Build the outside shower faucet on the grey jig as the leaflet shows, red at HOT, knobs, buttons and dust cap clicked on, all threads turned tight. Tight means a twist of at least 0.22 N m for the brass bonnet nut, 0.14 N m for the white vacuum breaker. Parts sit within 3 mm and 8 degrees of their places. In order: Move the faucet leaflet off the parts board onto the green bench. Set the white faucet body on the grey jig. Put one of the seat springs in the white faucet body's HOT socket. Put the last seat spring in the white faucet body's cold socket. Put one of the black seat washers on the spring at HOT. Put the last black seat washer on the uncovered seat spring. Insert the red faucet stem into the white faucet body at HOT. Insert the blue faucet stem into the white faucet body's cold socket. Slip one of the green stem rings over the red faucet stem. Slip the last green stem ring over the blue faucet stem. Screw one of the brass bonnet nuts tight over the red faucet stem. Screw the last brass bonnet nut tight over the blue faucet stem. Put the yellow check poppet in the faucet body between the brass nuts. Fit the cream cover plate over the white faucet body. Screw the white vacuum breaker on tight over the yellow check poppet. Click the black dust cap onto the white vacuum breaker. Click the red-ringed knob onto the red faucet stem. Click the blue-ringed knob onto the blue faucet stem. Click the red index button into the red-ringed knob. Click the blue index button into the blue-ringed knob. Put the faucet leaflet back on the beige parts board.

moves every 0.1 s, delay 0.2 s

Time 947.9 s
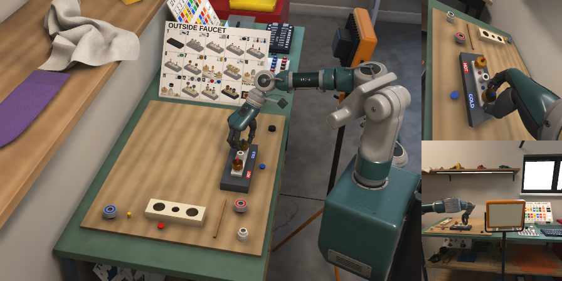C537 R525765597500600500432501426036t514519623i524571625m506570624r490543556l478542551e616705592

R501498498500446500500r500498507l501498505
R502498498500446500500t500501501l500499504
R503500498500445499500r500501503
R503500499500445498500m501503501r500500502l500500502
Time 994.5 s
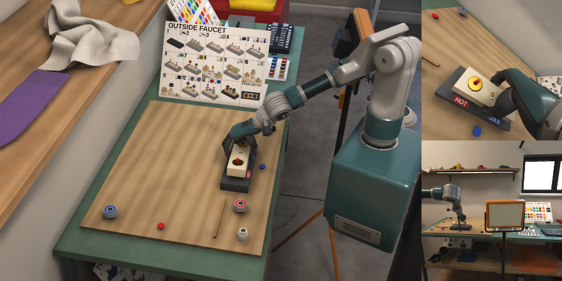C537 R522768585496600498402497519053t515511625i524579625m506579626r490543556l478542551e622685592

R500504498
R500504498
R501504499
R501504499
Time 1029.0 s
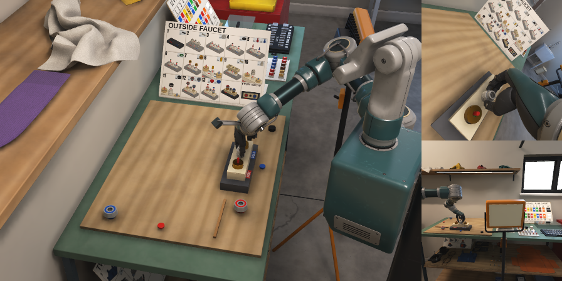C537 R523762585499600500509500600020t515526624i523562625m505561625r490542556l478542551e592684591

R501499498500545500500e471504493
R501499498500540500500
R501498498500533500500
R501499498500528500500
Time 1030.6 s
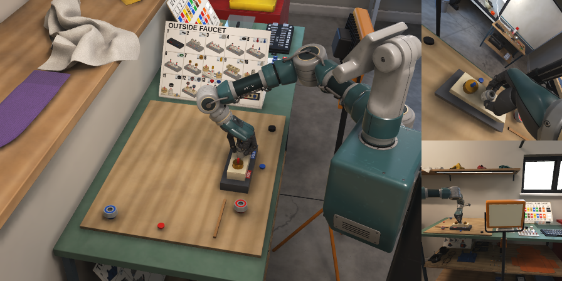C537 R523762583500600501597500475020t515526624i524562626m506561626r490543556l478542551e574687586

R500499498501526500500
R500499497501526501500
R500499497500526501500t506524493m499487494
R500499497500523501500
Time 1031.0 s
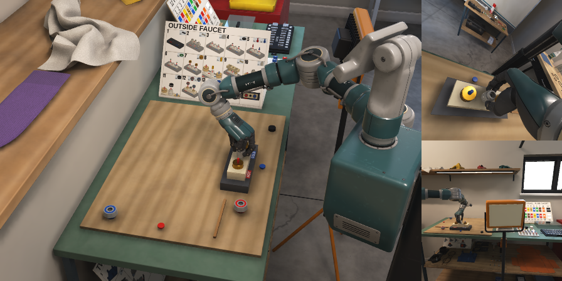C537 R523762584500600501582501442020t511526624i524561625m507562626r490543556l478542551e577689587

R500499497500516500500t509525492
R500499498500511500500
R500499498500509500500
R500499498500509500500t511525492m499487494
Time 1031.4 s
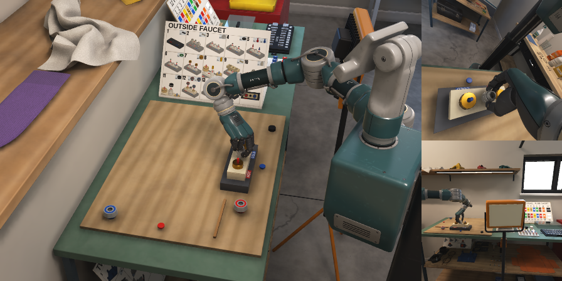C537 R523762583500600500565500424020t510526624i524560625m506562626r490543556l478542551e580690588

R501499498500497500500
hold
Rt512525492
hold
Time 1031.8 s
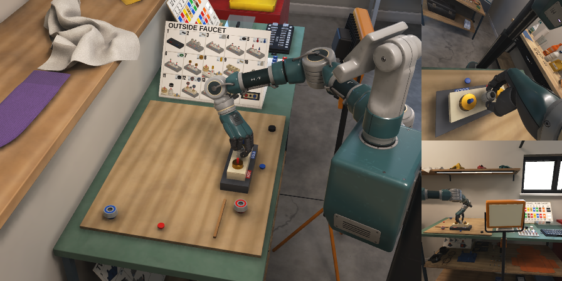C537 R523762583500600500565500424020t511526624i524561625m505561625r490543556l478542551e580690588

R501499499500501500500
R501499499500503500500
R501499498500506500500
R501499498500509500500t512526492
R501499498501511500500
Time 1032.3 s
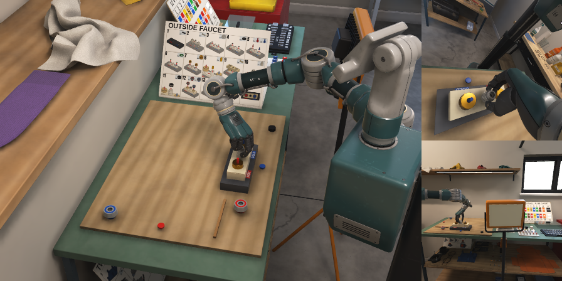C537 R523762583500600500564500423020t511526624i524561625m505561625r490543556l478542551e581691588

R501499498501510500500
hold
hold
Rt511523493i498490496m500489495
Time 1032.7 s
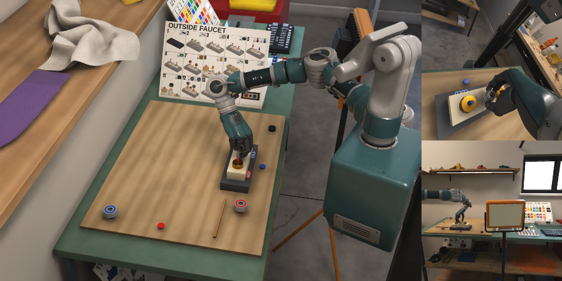C537 R523762583500600501554501416020t511526624i524561625m505561626r490543556l478542551e583691589

Rt505510498i499496498m500495498
Rt500499500i500501500m500501500
Rt500499500i500501500
R501499499500501500500t501499500i500502500m500502500
Rt501499500i500502500m500502500
Rt501497500i500505500m500505500
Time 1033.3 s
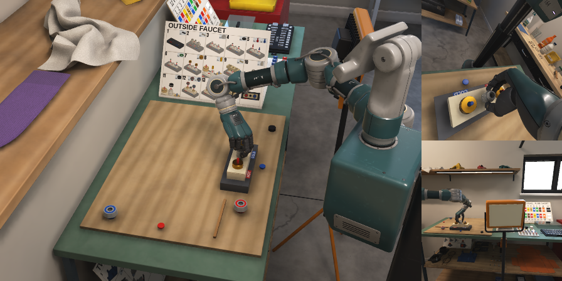C537 R523762583500600501553500415024t510523624i524562625m505563626r490543556l478542551e583691589

Rt503496500i500507500m500507500r500498503l500500503
Rt503498500r500498506l501498505
Rt503502500i499503500m501503500r500499504l501497504
Rr500500503l501498504
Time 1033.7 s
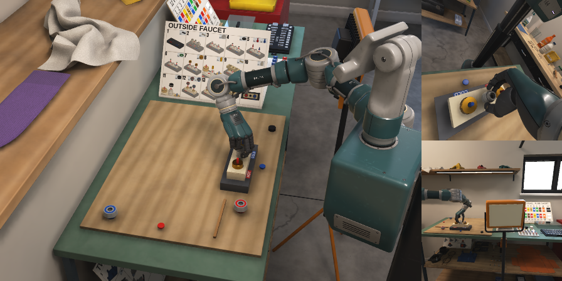C537 R523762583500600500553500415034t513520624i524568625m506569626r490541558l478542553e583691589

Rt501503500r500500502l500499504
R500499498l500500503
R500493498r500500502
R500484498r500500502
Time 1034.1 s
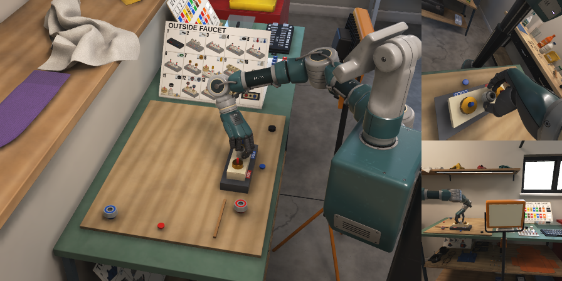C537 R523762583500600500553500415033t515522624i523570625m506570626r490541562l478539558e583691589

R500479499t500501500r500500502
R501479499r500500502
R500485499
hold
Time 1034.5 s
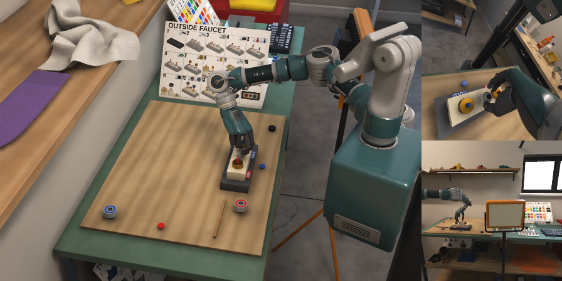C537 R523756583500600500553500415032t515523624i523570625m506570626r490540565l478539559e584688589

R500498498
hold
hold
R506500506500494500500t500496500i500504500m500504499
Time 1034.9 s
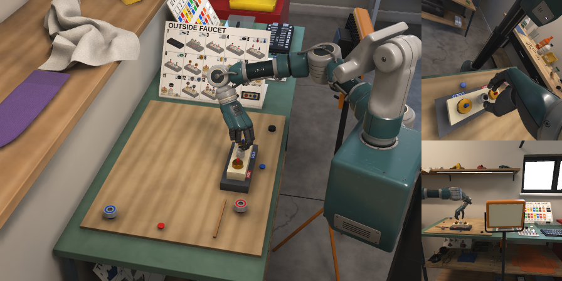C537 R523754583500600500553500415032t515523624i523570625m506570626r490540566l478539559e584687589

R511501514500487500500
R513503520500482500500m500503500
R513503521499480500500
R514503521499477499500
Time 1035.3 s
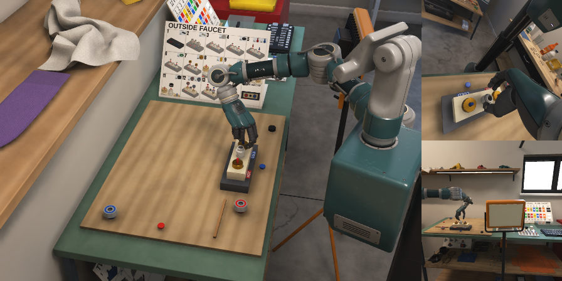C537 R526754589500600500565500424039t515520624i523573625m507574625r490540566l478539559e584687589

R514502520500476499500e494492499
R513502519500475499500e496489498
R512501519500475500500e497490499
R512502518500475499500
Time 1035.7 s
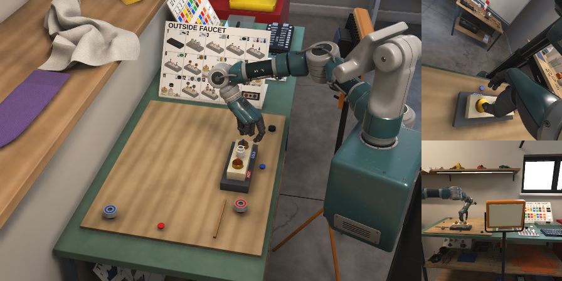C537 R531756598500600500586500449039t515520624i523574625m507574625r490540566l478539559e583685589

R512502517500476499500
R512502517500476500500
R512502517500476500500
R511502516500475500500
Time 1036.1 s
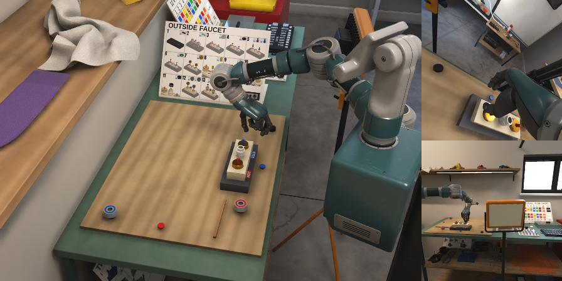C537 R536757605501600499598499481039t515520624i523574625m507574625r490540566l478539559e584683589

R511502515500475499500
R511502516500476499500
R511502516500476500500
R511502516501476500500
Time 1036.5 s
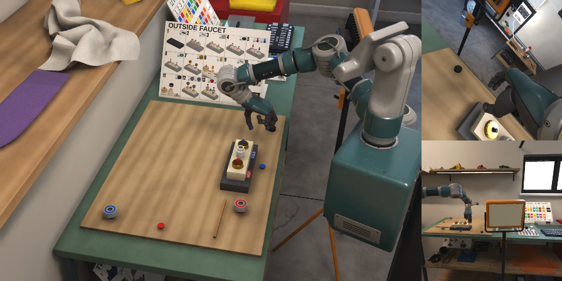C537 R540758613501600500599499515039t515520624i523574625m507574625r490540566l478539559e589681591

R511502516501475500500
R511502516500475500500
R511502516500476500500
R512502517500476499500
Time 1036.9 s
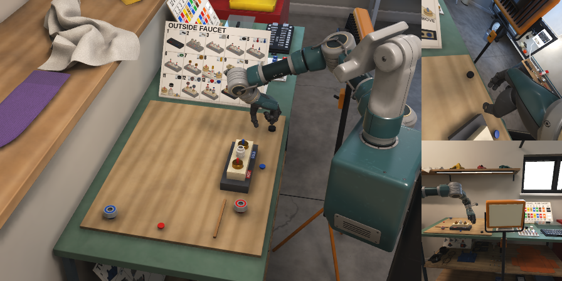C537 R544759620501600500588499548039t515520624i523574625m507574625r490540566l478539559e597680592

R512503517501476500500
R512505517500476500500
R512507518500476500500
R512508519500475500500e528508500
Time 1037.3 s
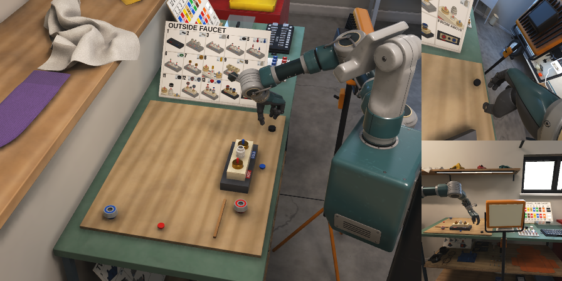C537 R549761628501600501567498575039t515520624i523574625m507574625r490540566l478539559e607680593

R512511518501476500500
R511515515501478500500
R508517512500480500500e519512499
R505517508500484500500e514512499
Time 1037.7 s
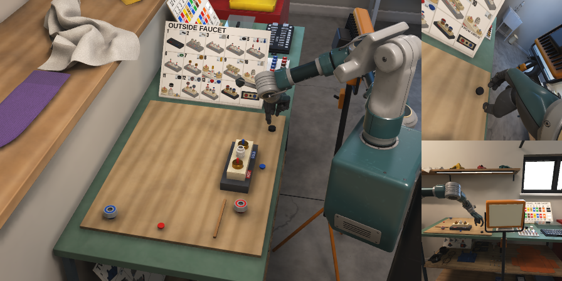C537 R553766636501600502538498592039t515520624i523574625m507574625r490540566l478539559e617682593

R503514505501488501500
R501509501
R500503499500498500500
hold
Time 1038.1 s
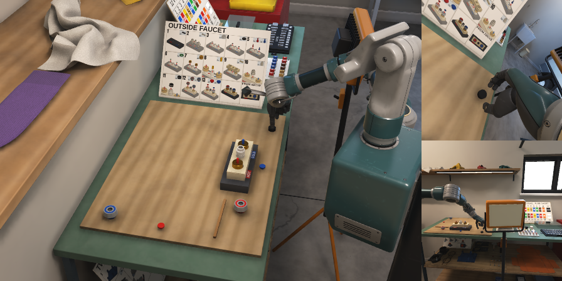C537 R554772639500600503521497598039t515520624i523574625m507574625r490540566l478539559e621685592

hold
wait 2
R501501500
R501503501
R500504501
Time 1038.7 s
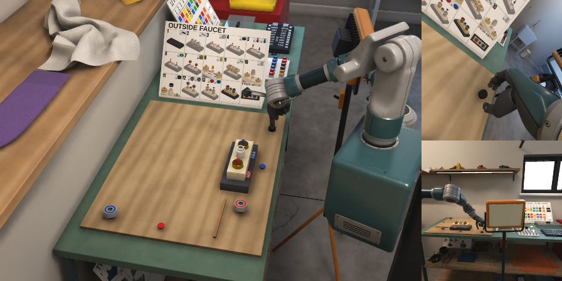C537 R554772639501600502522498598039t515520624i523574625m507574625r490540566l478539559e621686592

R500504501
R500504501
R500504501
R500504501
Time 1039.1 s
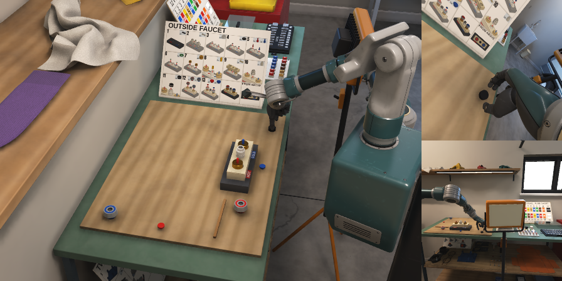C537 R554774640501600502522498598039t515520624i523574625m507574625r490540566l478539559e620686592

R500504501
R501504501
R501505501
R501505501
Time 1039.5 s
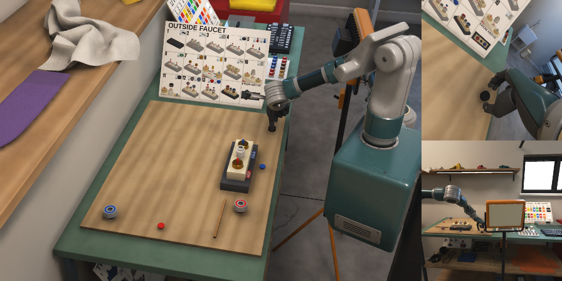C537 R554776641501600502522498598039t515520624i523574625m507574625r490540566l478539559e619687593

R500505500
R500504499
R500504499
R500504499
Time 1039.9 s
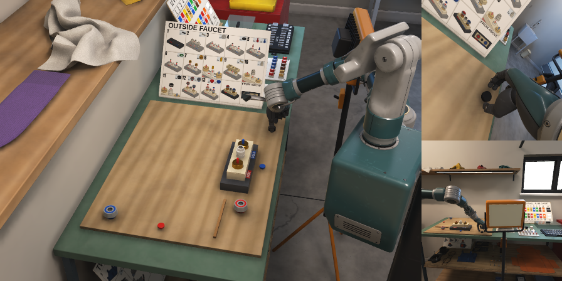C537 R554779641501600502522498598039t515520624i523574625m507574625r490540566l478539559e617688593

R500504498
R500503498
R501503499
R501499499
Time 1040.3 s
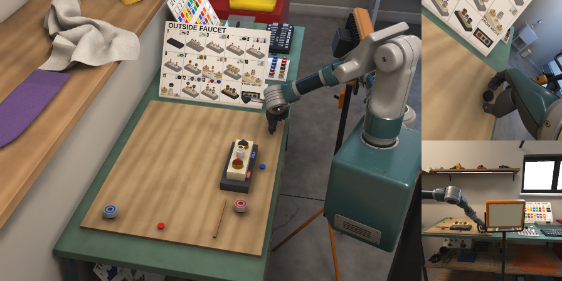C537 R554780641501600502522498598039t515520624i523574625m507574625r490540566l478539559e617688593

hold
hold
hold
hold
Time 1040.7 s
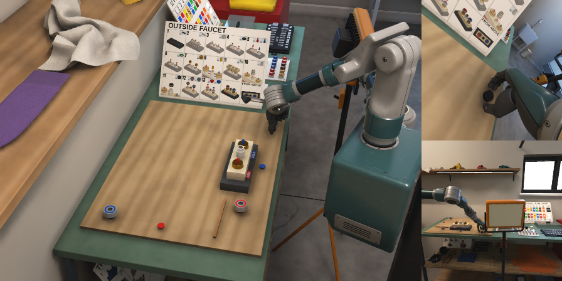C537 R554780642501600502522498598040t515519624i523574625m507574625r490540566l478539559e617688593

hold
Rt500505500i500496500m500495500
Rt500506500
Ri500496500m500495500
Rt500505500i500496500m500495500
Rt500504500i500496500m500495500
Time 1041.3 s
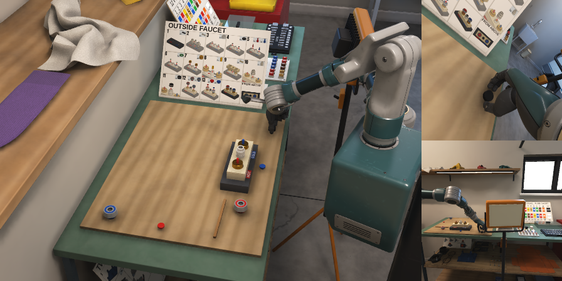C537 R554780641501600502522498598031t515524624i523570625m507569625r490540566l478539559e617688593

Rt500504500i500496500m500495500
Rt500505500i500496500m500494500
Rt500501500i500496500m500494500
Ri500498500m500500499
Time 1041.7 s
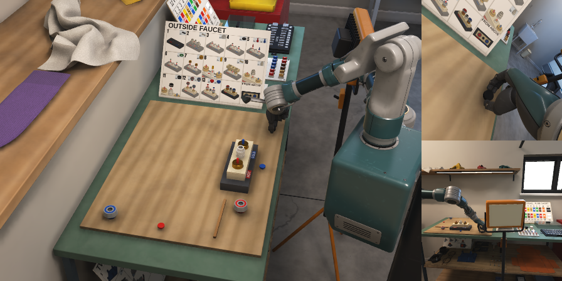C537 R554780642501600502522498598023t515527625i524565625m507564626r490540566l478539559e617688593

Rt501508498m500497498
Rt501515496i499496499m499494497r500500497l501501498
Rt502520494i499493498m499491497
Rr500500497l501500497
Ri499491497m500490496r500500497l500500498
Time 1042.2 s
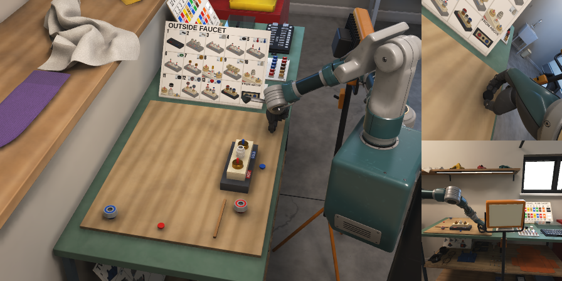C537 R554780642501600502522498598021t515528624i524565626m506563625r490541564l479540558e617688593

Rt501517495l500500498
Rr500500497l500500498
hold
Rr500501497l500501498
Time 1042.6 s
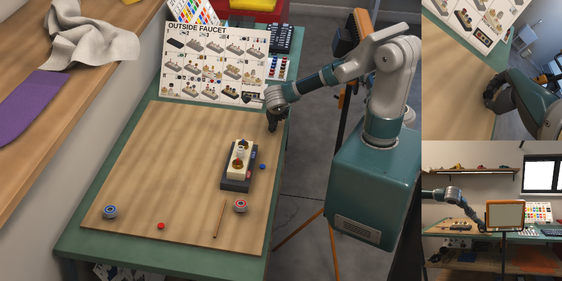C537 R554780642501600502522498598020t515529624i524564625m506563625r490540561l479540555e617688593

hold
Rr500501498l500501498
hold
R500498498r499501498l500501498
R500491498500499500500
R500481498500497500500
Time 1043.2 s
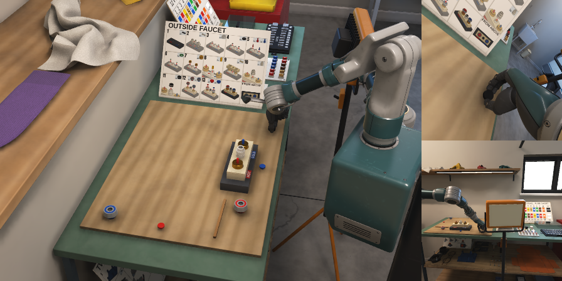C537 R554780641501600502522498598020t515529624i524564625m506563625r490542557l478541552e617688593

R499469495500494500500
R496462490500491500500
R490460480500489500500
R484462469500487500500
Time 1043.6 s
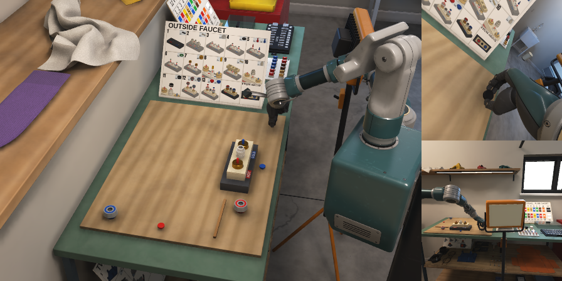C537 R553769640501600502514498599020t515529624i524564625m506563625r490542556l478542551e623685592

R478469459500485500500
R475477453500483500500
R474483451500482500500e498494500
R474485450500482500500e494494501
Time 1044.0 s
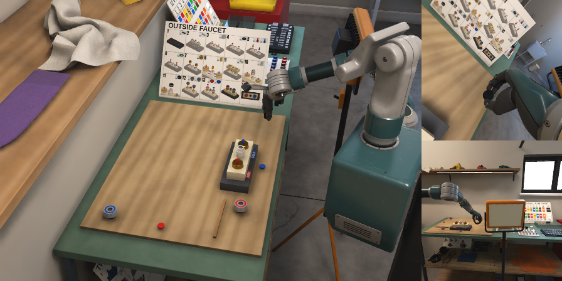C537 R546757625500600503494497600020t515529624i524564625m506563625r490542556l478542551e627683591

R473485450500483500500e492493502
R474486450499483500500e489495502
R474486452499484500500e485494502
R476487454499485500500e483494502
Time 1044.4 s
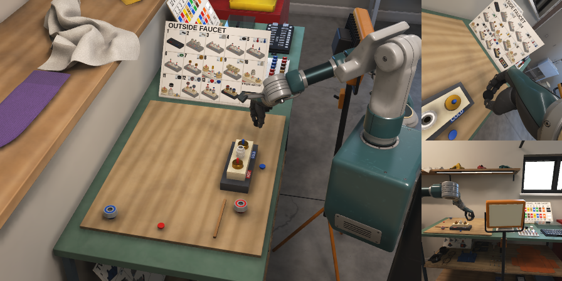C537 R535751606499600503470497595020t515529624i524564625m506563625r490542556l478542551e623680592

R478490458500487500500e481494502
R480494463500490501500
R482502470500492501500
R485509478499494500500
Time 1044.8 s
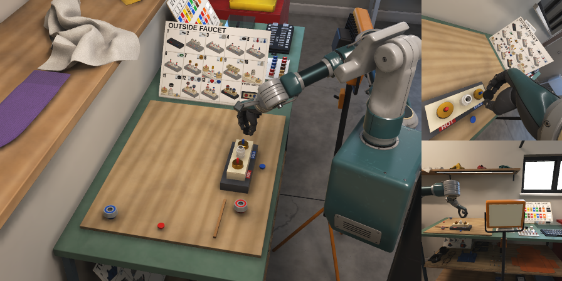C537 R526747589499600503453497588020t515529624i524564625m506563625r490542556l478542551e615678593

R490514488500495500500
R495514497500496500500
R499510500
hold
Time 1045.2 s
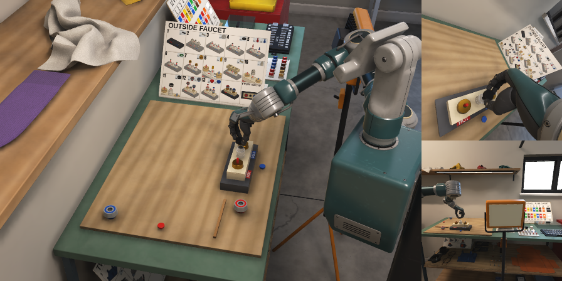C537 R522752583499600503446497584020t515529624i524564625m506563625r490542556l478542551e610679593

hold
hold
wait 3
R501500499t501523492i498488496m499488495r500501500
R503501500t502530489i497485495m499485494
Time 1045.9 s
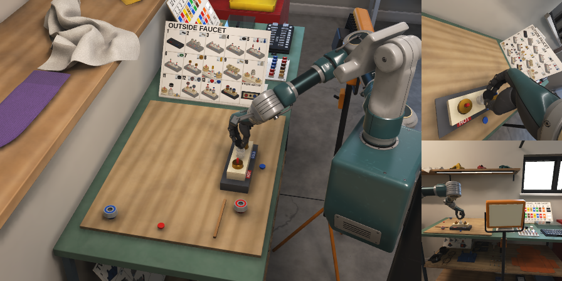C537 R522753584499600503446497584020t515529624i524564625m506563625r490542556l478542551e609679593

R504502500t502530488m499485493
R503504500t503530488i498484494
R502505499i498484494
R501505499
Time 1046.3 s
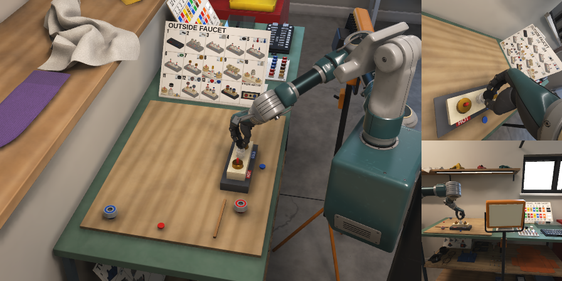C537 R523754584498600503446497584018t514530624i524564625m505562625r490543556l478542551e610680593

R500504498
hold
R500501498
hold
